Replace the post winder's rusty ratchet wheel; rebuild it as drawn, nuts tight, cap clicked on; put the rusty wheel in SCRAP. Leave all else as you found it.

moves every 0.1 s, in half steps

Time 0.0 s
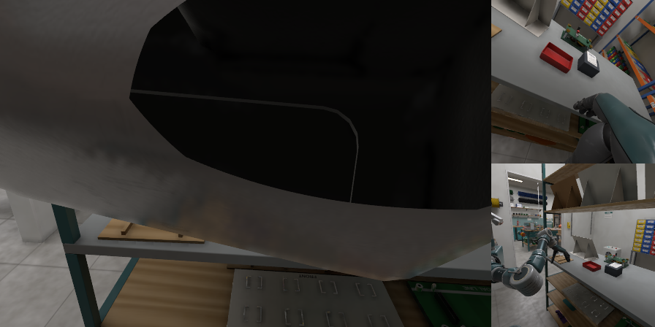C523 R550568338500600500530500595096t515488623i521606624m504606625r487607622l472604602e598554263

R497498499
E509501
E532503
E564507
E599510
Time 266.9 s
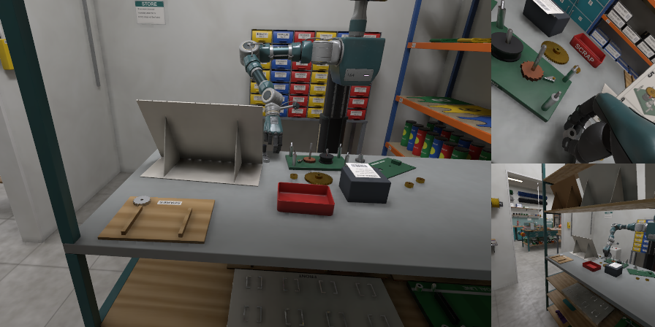C523 R537604534500600500504500400009t515534624i523557626m506558625r490542556l478542551e507514625

R502520502
R502522502
R504520502
R504514502t502511497i499494498m500496499r500501499
Rt501504499i500498499m500499499r500501500
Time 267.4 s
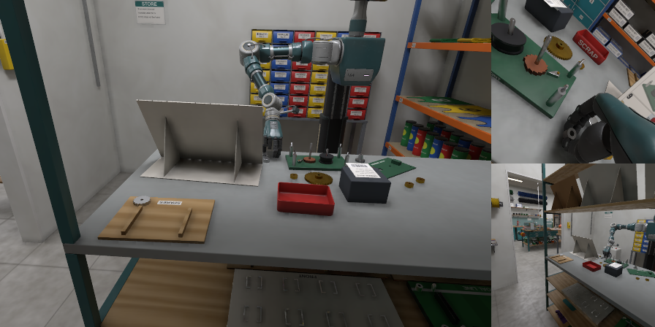C523 R537609534500600500504500400009t515534625i524557626m506559625r490542556l478542551e507514622

Rt500499500i500501500m500501500r500499500
Rt500499500r500499500
Rt500498500i499502500m500501500
Rt500498500i500502500m500502500
Rt500494500i500507500m500506500r500500501l500499501
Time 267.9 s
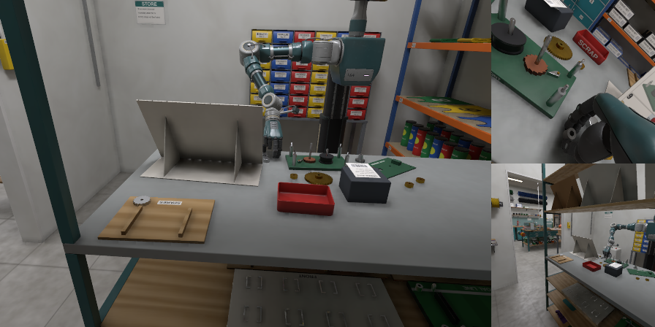C523 R537609534500600500504500400015t515531625i524561626m506561625r490542556l478542551e507514621

Rt500488500i500512500m500512500r500499504l500498504
Rt500486499m500510500l500499503
Rt500488499r500499506l501498503
Rt500496499l501499504
Rt500502500r500500504
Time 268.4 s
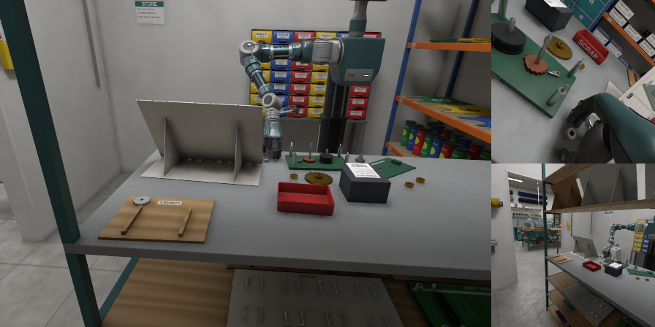C523 R537609534500600500504500400040t515517624i523572626m506572625r490540563l479539557e507514621

Rt500504500r500500502l500501503
Rt500503501r500500502l500500502
hold
hold
R502490500t500501500
R502480502
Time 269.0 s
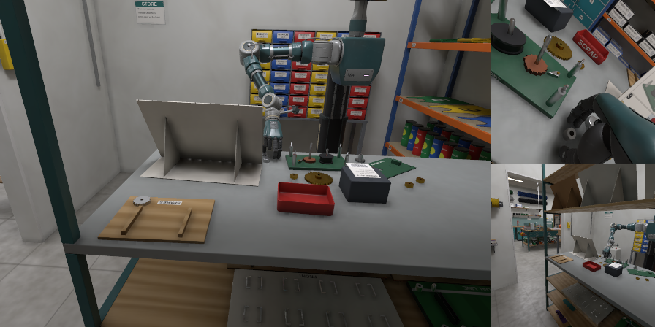C523 R537608534500600500504500400036t515521625i523572626m506572625r490540566l478539559e507514622

R502460502
R502442502
R504426500
R510420498t500498500i500503500m500503500
R527426489t500492500i500508500m500508500
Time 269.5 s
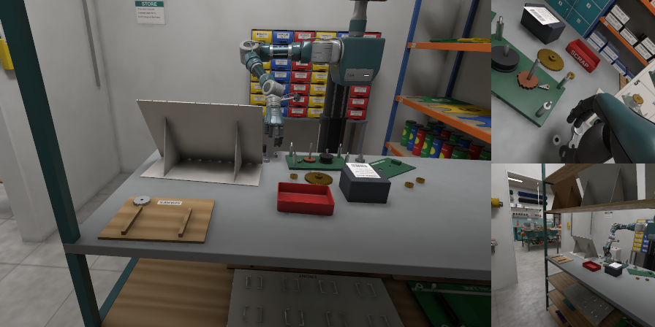C523 R537593534500600500504500400037t515521624i523573626m506573625r490540566l478539559e508513630

R545438478500502500500t500487500i500513500m500513500
R568458463m500510500
R582478454500502500500
R591494450500502500500
R588498454500504500500
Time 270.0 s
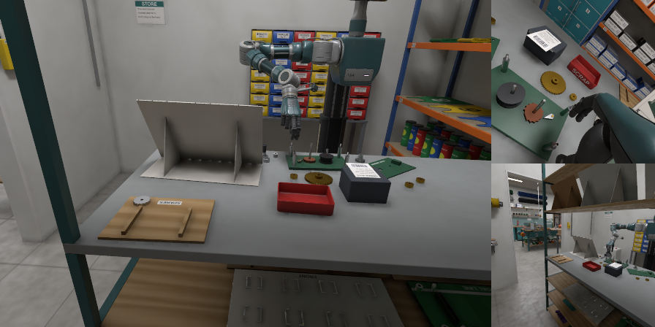C523 R554584525500600500502500400062t515508624i523585626m506585625r490540566l478539559e507512615

R578500462
R564498469
R545498480
R529498489
R514500497
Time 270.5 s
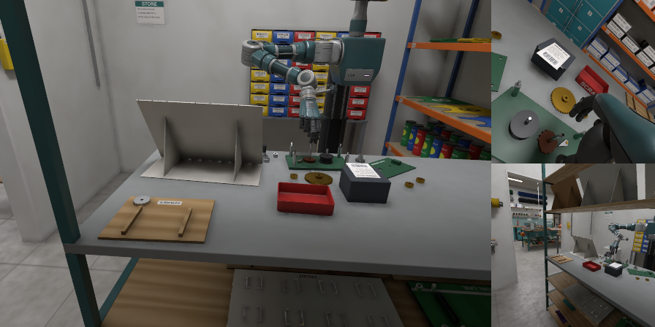C523 R568584517500600500501500400062t515508624i523585626m506585625r490540566l478539559e510512598

hold
hold
hold
R502504500500494500500
R502512500500486500500
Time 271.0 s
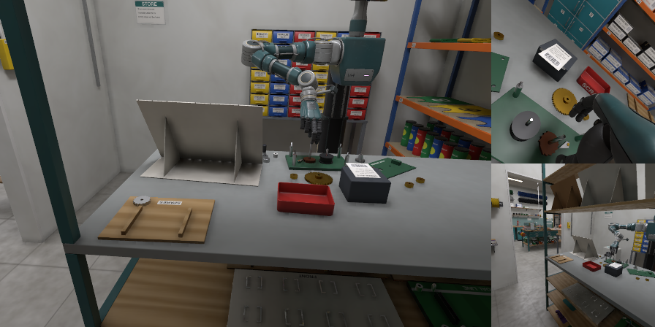C523 R569585517500600500504500400062t515508624i523585626m506585625r490540566l478539559e510512597

R502530500500482500500
R502548500500486500500
R502564500498492500500
R502570502
R502564504
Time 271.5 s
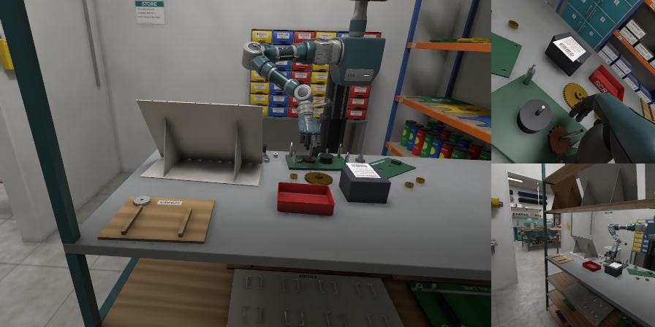C523 R569599517500600500512500401062t515508624i523586626m506585625r490540566l478539559e511515594

R502552504500500502500
R502534502
R502522502500500500500
hold
R502504502
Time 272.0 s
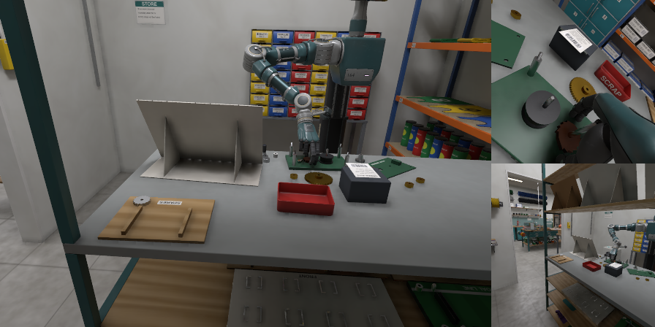C523 R569606517500600500512500401062t515508624i523585626m506585625r490540566l478539559e512517591

R502504502
hold
Rt500504500i501498500m500497500
R502502502t500506500i500496500m500495500
R502500502
Ri500496500m500495500
Rt500505500i500495500m500495500
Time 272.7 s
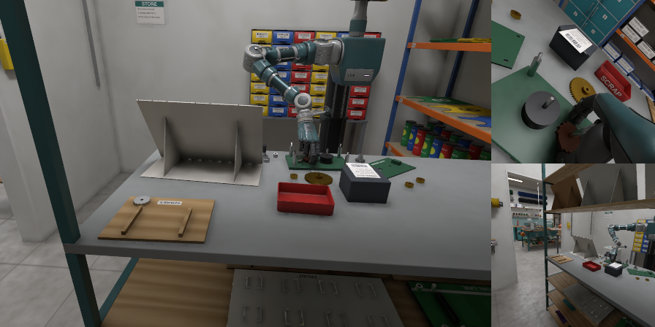C523 R569606516500600500512500401054t515512624i524582626m506579625r490540566l478539559e512517591

Rm500495500
Rt500504500i500495500m500495500
Rt500504500i500495500m500495500
Rt500504500i500495500m500495500
Rt500505500i500494500m500495500
